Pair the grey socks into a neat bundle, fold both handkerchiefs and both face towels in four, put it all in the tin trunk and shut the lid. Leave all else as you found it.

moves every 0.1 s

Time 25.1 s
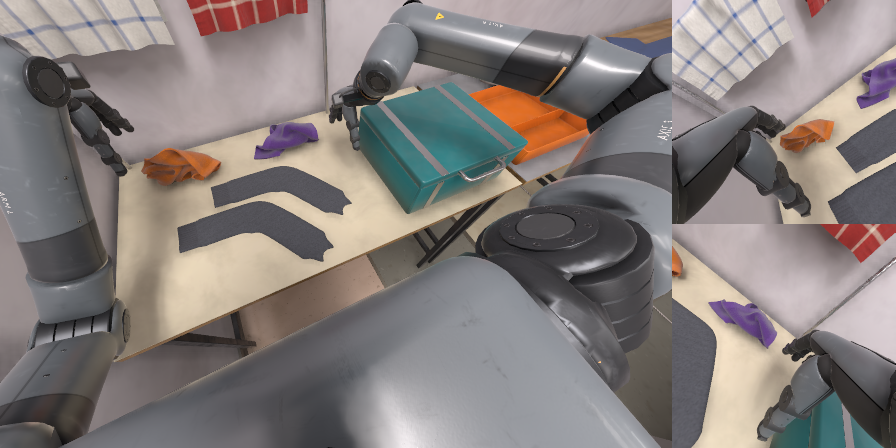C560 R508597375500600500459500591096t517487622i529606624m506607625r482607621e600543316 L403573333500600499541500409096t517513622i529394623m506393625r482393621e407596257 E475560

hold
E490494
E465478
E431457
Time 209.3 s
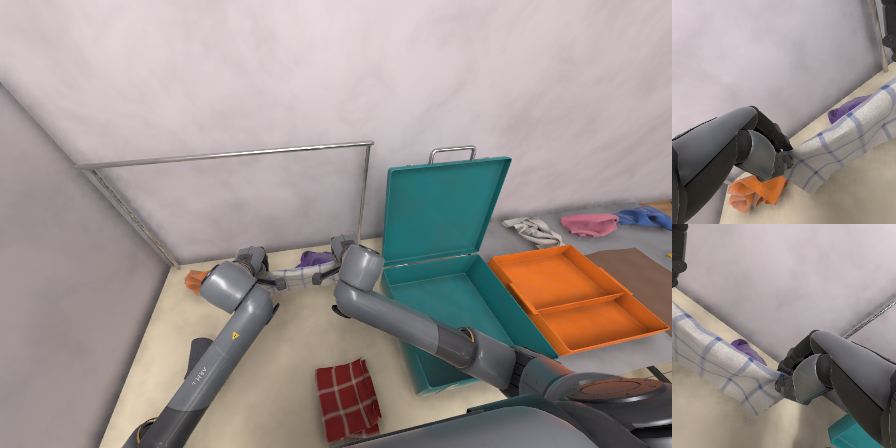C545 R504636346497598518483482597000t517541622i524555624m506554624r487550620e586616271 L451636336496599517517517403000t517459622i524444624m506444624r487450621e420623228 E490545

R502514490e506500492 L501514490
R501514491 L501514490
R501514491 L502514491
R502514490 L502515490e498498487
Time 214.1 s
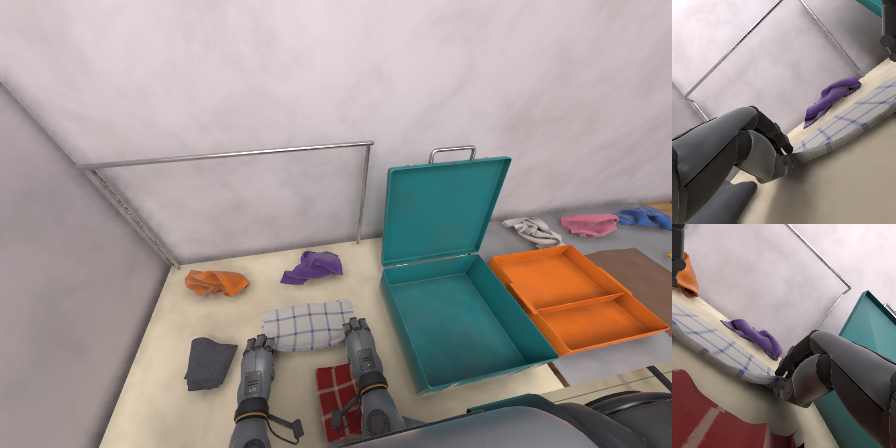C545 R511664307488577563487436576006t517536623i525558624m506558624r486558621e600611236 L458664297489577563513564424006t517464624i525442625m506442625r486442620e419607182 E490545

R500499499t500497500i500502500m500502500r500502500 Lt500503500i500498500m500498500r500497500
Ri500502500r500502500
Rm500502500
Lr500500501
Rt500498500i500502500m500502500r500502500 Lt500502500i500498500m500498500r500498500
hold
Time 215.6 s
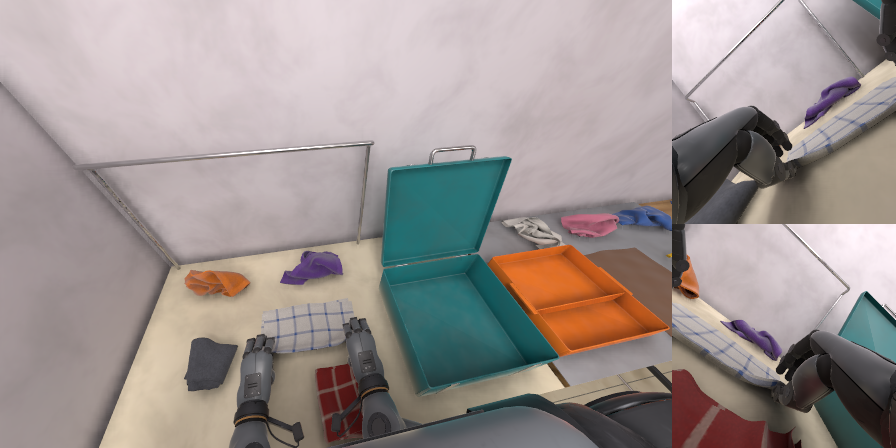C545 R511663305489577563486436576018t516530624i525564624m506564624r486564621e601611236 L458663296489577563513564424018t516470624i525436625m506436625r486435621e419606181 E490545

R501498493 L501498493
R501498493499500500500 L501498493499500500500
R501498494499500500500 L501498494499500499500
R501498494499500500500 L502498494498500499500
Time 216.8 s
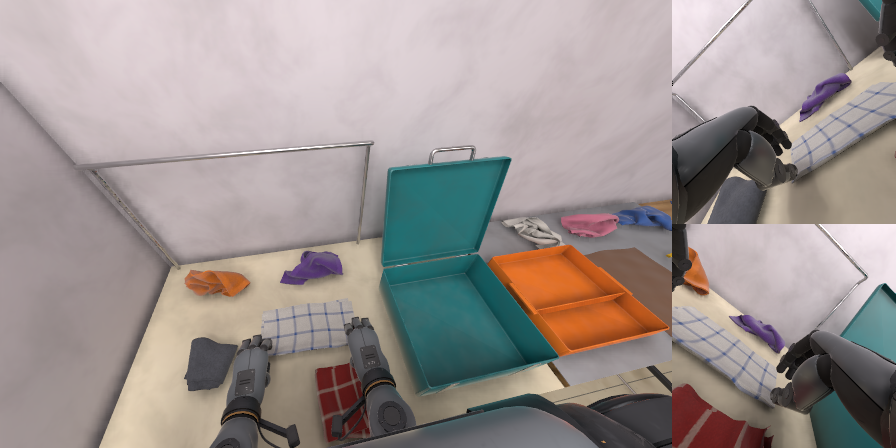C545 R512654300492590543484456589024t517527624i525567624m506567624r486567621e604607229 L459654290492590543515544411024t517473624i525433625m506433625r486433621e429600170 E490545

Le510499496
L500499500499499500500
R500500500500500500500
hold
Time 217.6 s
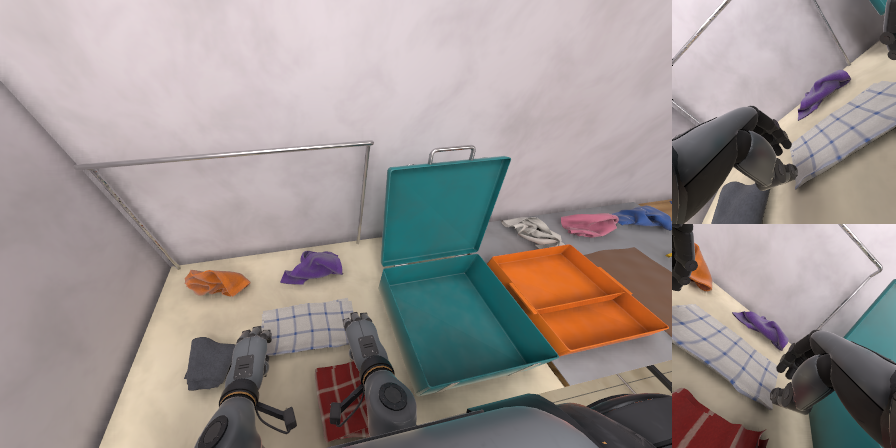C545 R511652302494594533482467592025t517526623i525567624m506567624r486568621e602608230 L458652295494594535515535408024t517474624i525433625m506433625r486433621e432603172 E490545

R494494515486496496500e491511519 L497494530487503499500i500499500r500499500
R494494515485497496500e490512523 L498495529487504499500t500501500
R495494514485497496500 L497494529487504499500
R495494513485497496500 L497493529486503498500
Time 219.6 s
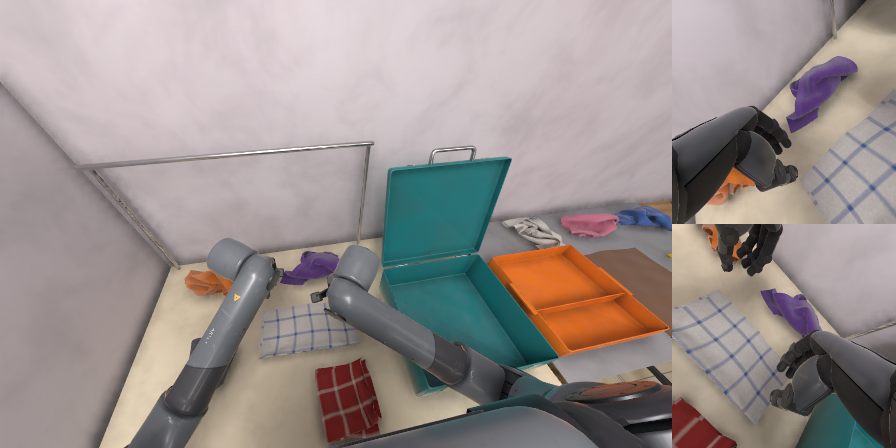C545 R505646318512594468468534588028t517525623i526569624m506569625r485569621e578621265 L454646332500597476500476403027t517475624i525431625m506431625r485431621e428624240 E490545

hold
hold
R495501497500494501500 L499502499500506500500
R490501495500488501500 L499503498501513499500
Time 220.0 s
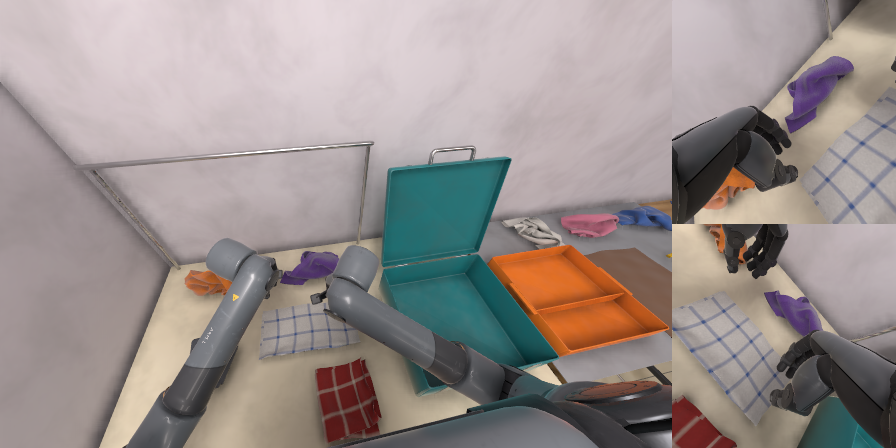C545 R503646317513594469462534586028t517524623i526569624m506569625r485569621e578621265 L454646331498597476494476403027t517475624i525431625m506431625r485431621e427624239 E490545

R488502494500486501500 L498503497501516499500
R488502494501485501500 L498502497501516499500
R489502494501485501500 L498503497501516499500
R489502494501485501500 L499503497501516499500
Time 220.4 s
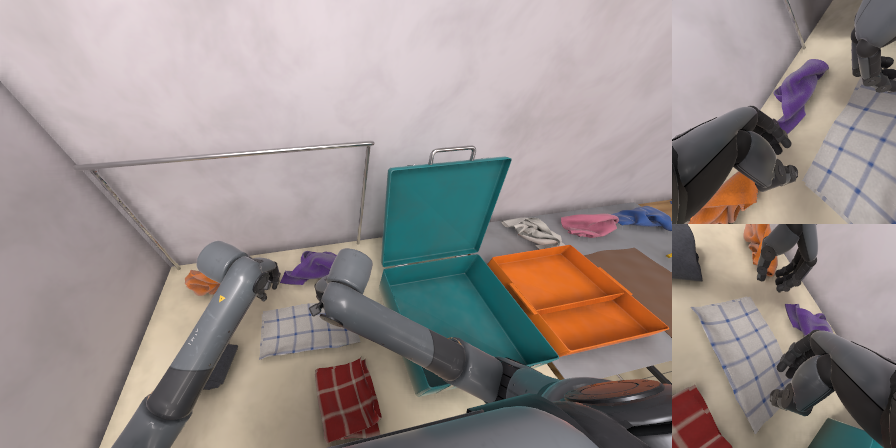C545 R499647315519595474444532576028t517524623i526569624m506569625r485569621e579620268 L453647330494598479471478407027t517475624i525431625m506431625r485431621e422623238 E490545

R489502494500485501500 L499503497501516499500
R489501494500485501500 L499503497501515499500
R488502494500486501500 L498503498501515499500
R488502494501486501500 L498503497501516499500
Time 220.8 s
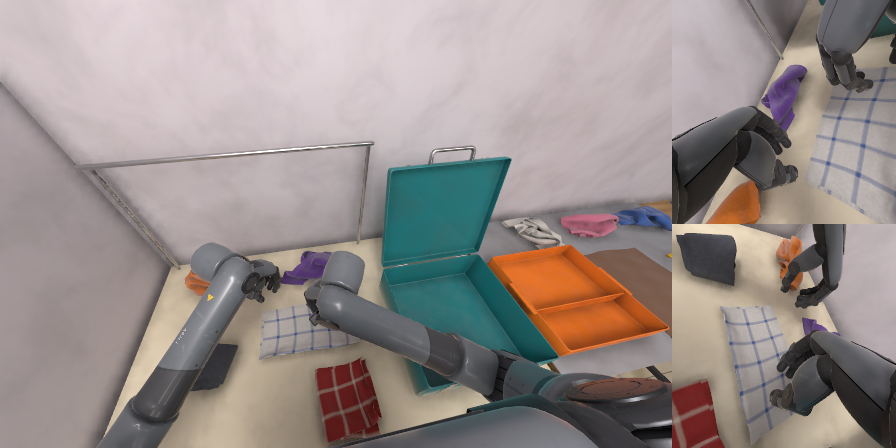C545 R494648313523595479428531562028t517524623i526569624m506569625r485569621e579619271 L453649329491598482450480416027t517475624i525431625m506431625r485431621e418621237 E490545

R489502494501485502500 L498503497501516499500
R490502494500485502500 L499503497501516499500
R490502494500486501500 L499502497501516499500
R489502494501486501500 L499503498501515499500
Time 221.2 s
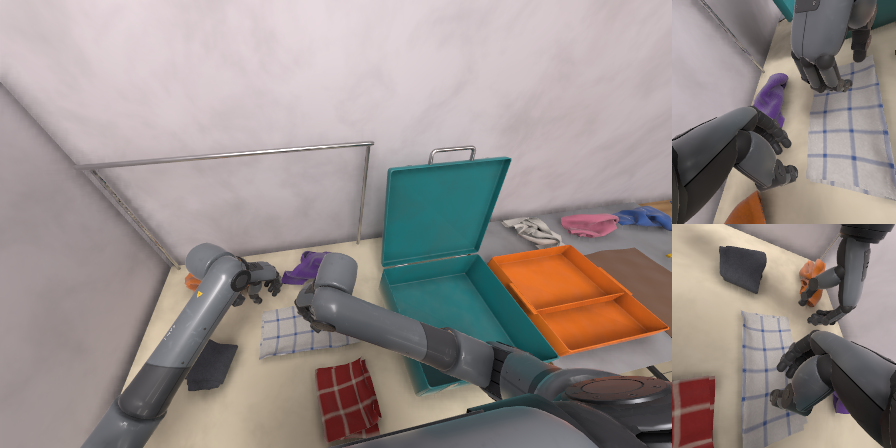C545 R489649311525596485416529545028t517524623i526569624m506569625r485569621e578618274 L452650328489598486431482430027t517475624i525431625m506431625r485431621e414619237 E490545

R488502494501485501500 L498503498501515499500
R489502494501485501500 L498503497501516499500
R489502494500485501500 L498503497501516499500
R489502494500485501500 L499503497501516499500
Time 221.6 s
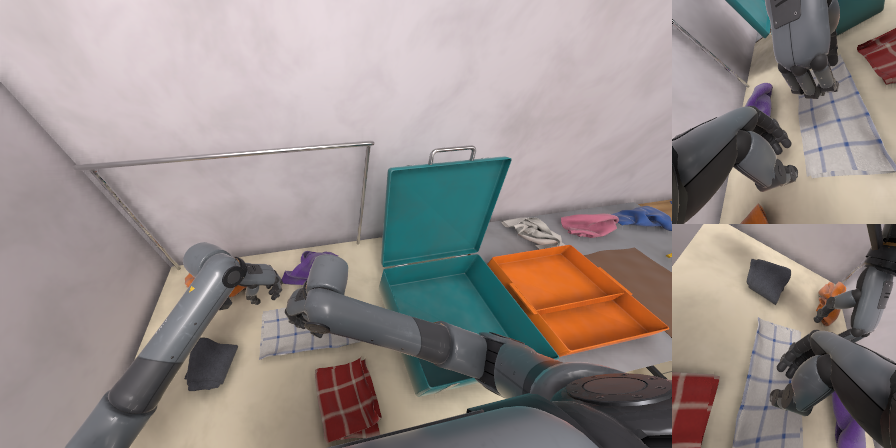C545 R485650308527596492407528525028t517524623i526569624m506569625r485569621e576617278 L451652327487599491416484448027t517475624i525431625m506431625r485431621e410617238 E490545

R489501494500486501500 L499503497501515499500
R489501494501486502500 L498503497501515499500
R489502494501485502500 L498503497501516499500
R489503494500486501500 L498503497501515499500
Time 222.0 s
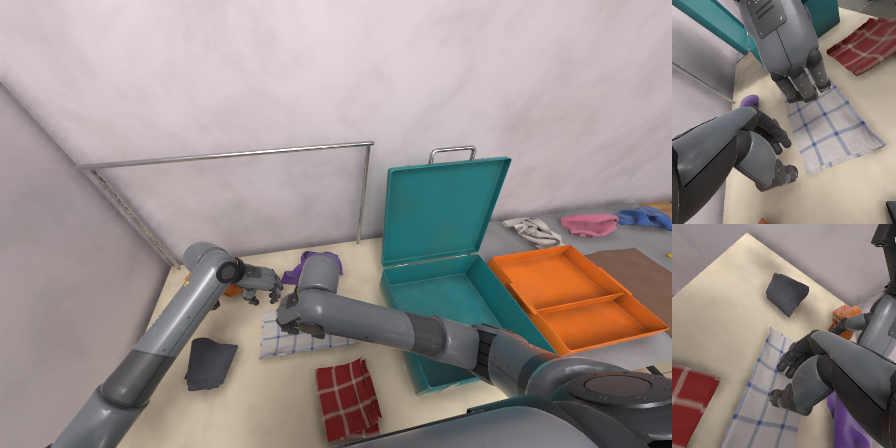C545 R480651306526597499404526504028t517524623i526569624m506569625r485569621e574615282 L450653326487599495406486469027t517475624i525431625m506431625r485431621e407615240 E490545

R486504493500490503500 L499504497501510498500
R483507493500494505500 L499506497501504497500
R481508493500496506500 L499507496501502496500
R480508493499497506500 L499507496501502495500
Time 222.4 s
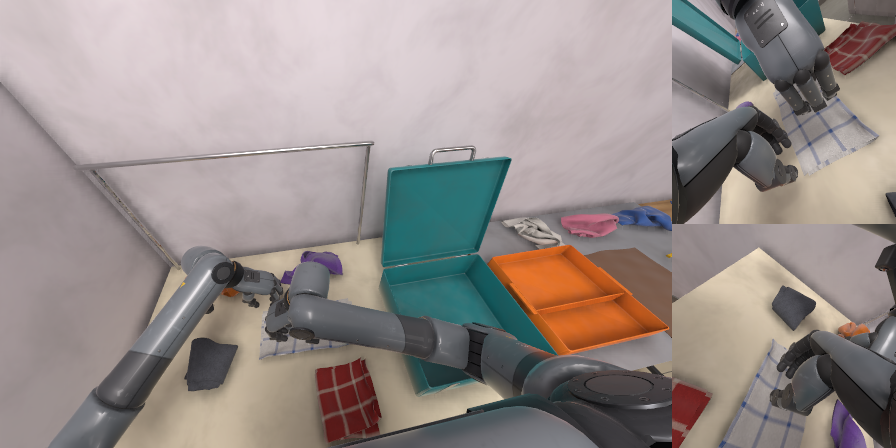C545 R472653303519598501402519495028t517524623i526569624m506569625r485569621e571616282 L450655324492600498403491476027t517475624i525431625m506431625r485431621e406615239 E490545

R481508493499496506500 L498507496501502495500
R481508493499496506500 L499507497501502495500
R481509493500496506500 L499506497501502496500
R481509493500497506500 L499506497501501496500
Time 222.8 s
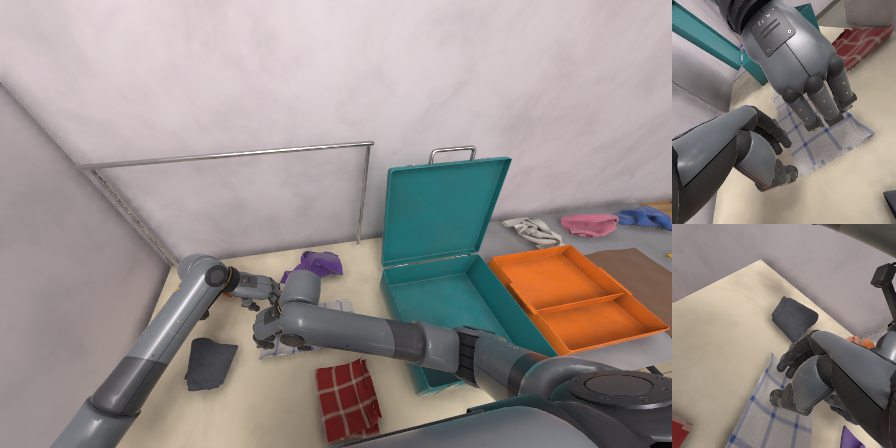C545 R463657300511599500401511489028t517524623i526569624m506569625r485569621e567617281 L450658323498600499402498479027t517475624i525431625m506431625r485431621e406615236 E490545

R480508493500497506500 L499507497501501495500
R480508493499496506500 L499507497501502495500
R481508493499496507500 L499507497501502496500
R483508494500497506500 L498506497501502496500
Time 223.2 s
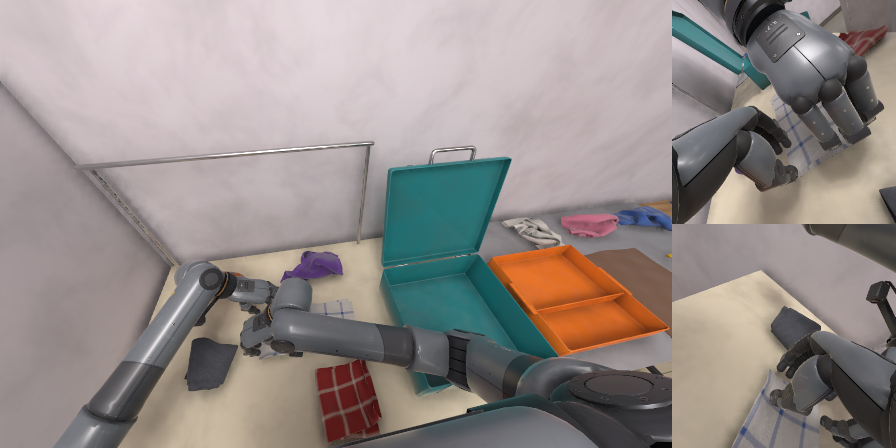C545 R455661297502600500401502484028t517524623i526569624m506569625r485569621e563619280 L450661322505600501402505481027t517475624i525431625m506431625r485431621e407616234 E490545

R489505496500498504500 L499504498
L500501499
hold
hold
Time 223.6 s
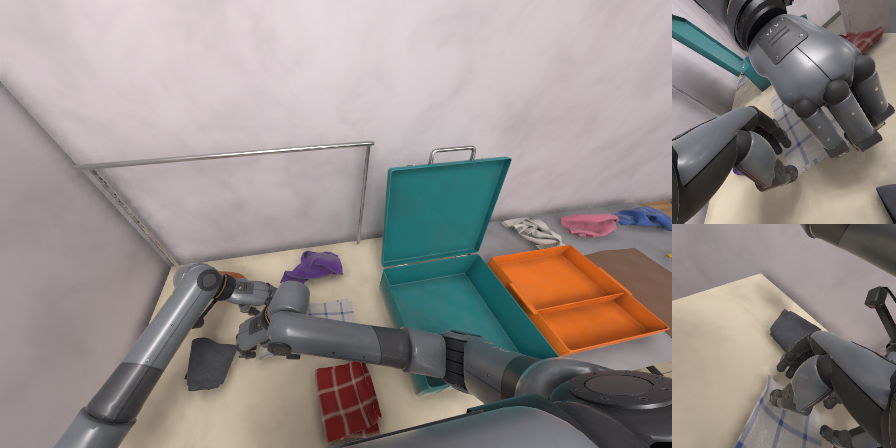C545 R453662296500600500402500483028t517524623i526569624m506569625r485569621e562619280 L450662321507600501402507482027t517475624i525431625m506431625r485431621e407616233 E490545

hold
hold
R500500499
L501499499
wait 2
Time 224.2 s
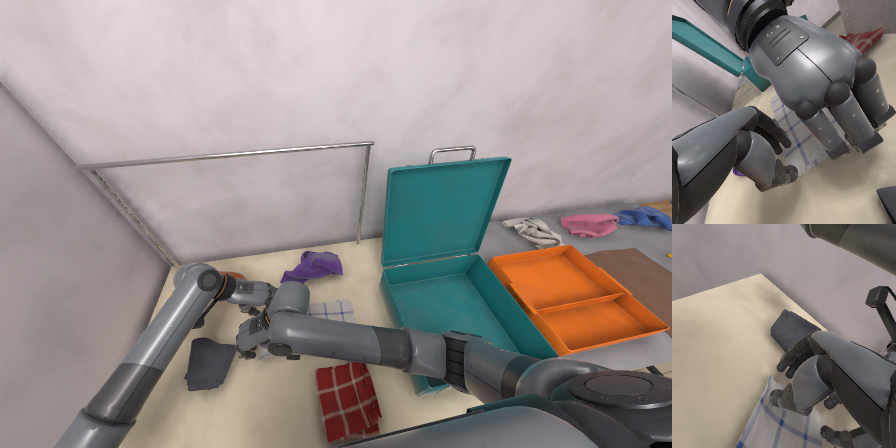C545 R453662296500600500402500483028t517524623i526569624m506569625r485569621e562619280 L450662321507600501402507482027t517475624i525431625m506431625r485431621e407616233 E490545

hold
R500503499 L501504499499500504500
R501507498 L502509497498500507500
R502510498500499500500 L502510497498500509500
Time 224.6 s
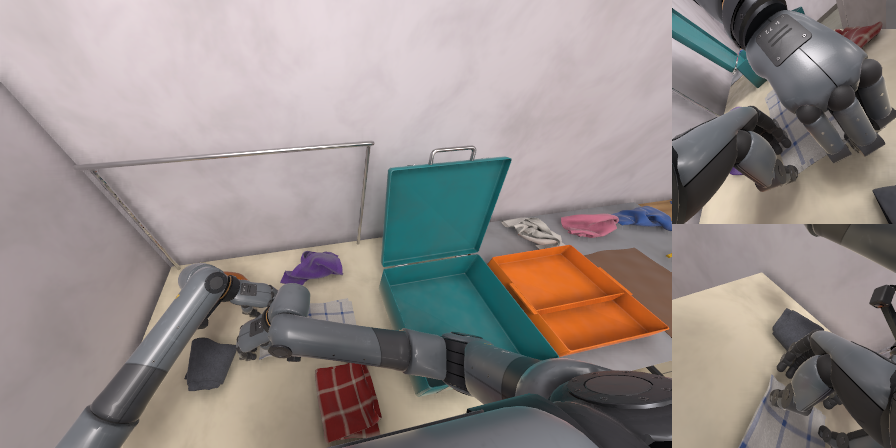C545 R453664296500600500402500482028t517524623i526569624m506569625r485569621e562619279 L450664320500600499402500482027t517475624i525431625m506431625r485431621e407616234 E490545

R502510499 L502509497499500509500
R501507499 L502507498
R500504500 L501505499500500502500
R500503500 L500504499
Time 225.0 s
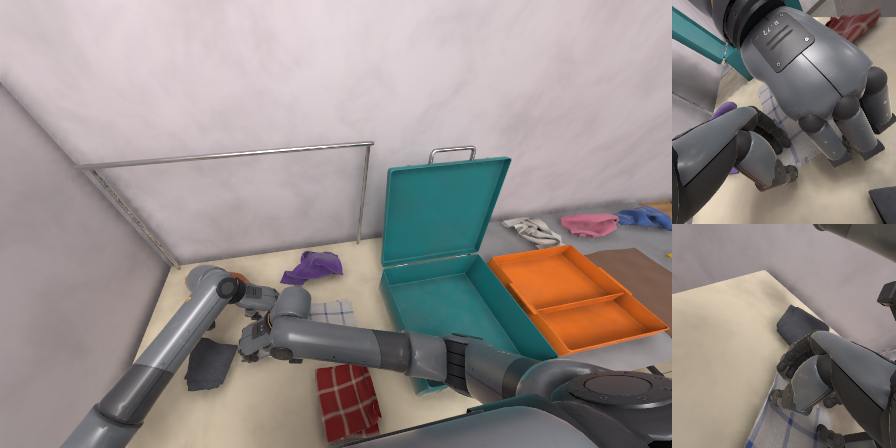C545 R453667296500600500402500482028t517524623i526569624m506569625r485569621e562619279 L450667320493600499402493482027t517475624i525431625m506431625r485431621e407616234 E490545

R500503500 L500502500
R500503500 L501501500
R500502500 L502501501
L503501501i500499500m500499500
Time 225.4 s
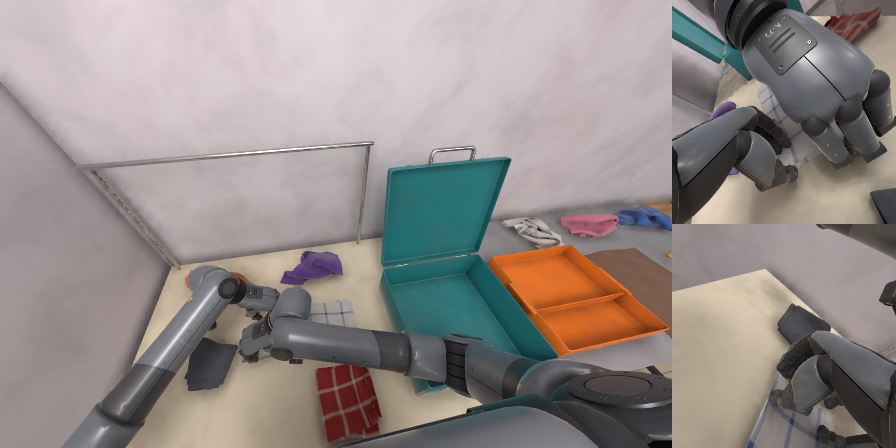C545 R453667296500600500402500482028t517524623i526569624m506569625r485569621e562620279 L451667320493600499402493482027t517475624i525432625m506432625r485431621e407616234 E490545

R500501500 L503501500500500499500
L502501500500500497500
R500501500 L500501500501500494500
L499501500502500492500
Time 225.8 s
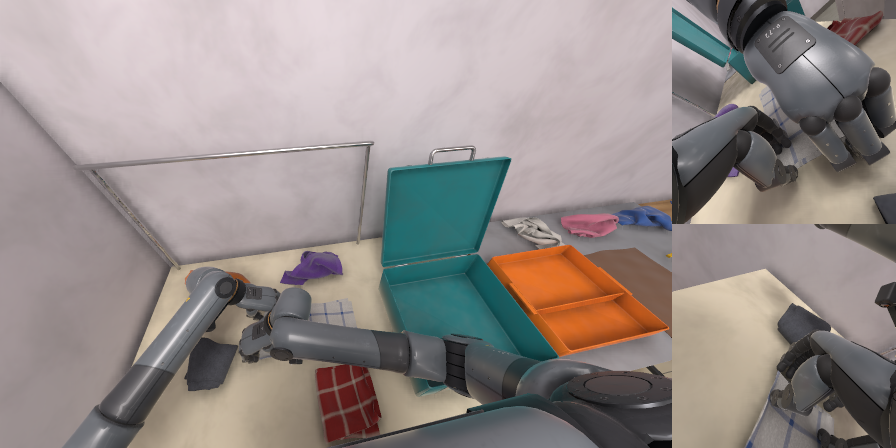C545 R453668296500600500402500482028t517524623i526569624m506569625r485569621e562620279 L452668320498600499402498482028t517475624i525431625m506431625r485431621e407616234 E490545

L499501500502500492500i500499500
L499501500501500495500
hold
R500501500500500501500t500501500
